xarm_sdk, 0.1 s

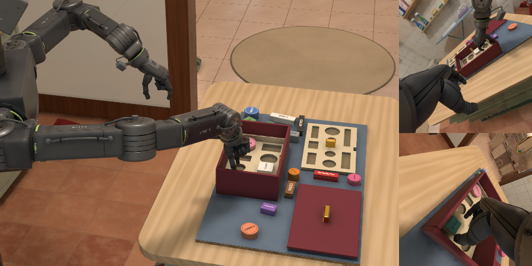R 659 -5 85, 13 -23 -96, 35 92 -17, 26, tips 12 12 105, 12 66 106, 6 36 61, -8 34 54, -18 33 48. L 464 199 212, 0 0 -100, -98 22 0, 32, tips 13 -8 104, 12 -70 106, 5 -37 62, -9 -34 55, -18 -33 50. Base. Camera 364 -1503 1180, 11 83 -54, 99 -14 -2
right.set_servo_cartesian([659.1, -4.7, 84.7, -169.7, 11.4, 161.3])
right.set_gripper_position(278)
right.move_thumb(12.5, 12.1, 104.7)
right.move_index(12.2, 66.2, 105.5)
right.move_middle(5.6, 36.0, 60.7)
right.move_ring(-8.1, 33.9, 53.7)
right.move_little(-17.9, 33.0, 48.2)
left.set_servo_cartesian([463.8, 199.1, 211.5, -179.9, -0.1, -102.7])
left.set_gripper_position(342)
left.move_thumb(12.7, -8.5, 104.5)
left.move_index(12.1, -70.2, 105.8)
left.move_middle(5.3, -36.7, 62.0)
left.move_ring(-8.7, -34.2, 55.4)
left.move_little(-17.6, -33.2, 49.7)
base.move(0.0, 0.0, 0.0)

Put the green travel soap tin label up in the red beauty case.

right.set_servo_cartesian([658.7, -3.7, 138.8, -169.7, 11.3, 161.4])
right.set_gripper_position(282)
right.move_thumb(12.6, 12.2, 104.7)
right.move_index(12.2, 66.4, 105.5)
right.move_middle(5.6, 36.1, 61.8)
right.move_ring(-8.1, 33.8, 55.0)
right.move_little(-17.9, 33.0, 50.2)
left.set_servo_cartesian([463.6, 199.1, 211.6, -179.9, -0.1, -102.6])
left.set_gripper_position(341)
left.move_thumb(12.5, -7.9, 104.5)
left.move_index(12.0, -70.1, 105.8)
left.move_middle(5.3, -36.8, 61.8)
left.move_ring(-8.8, -34.0, 54.5)
left.move_little(-17.3, -33.2, 49.9)
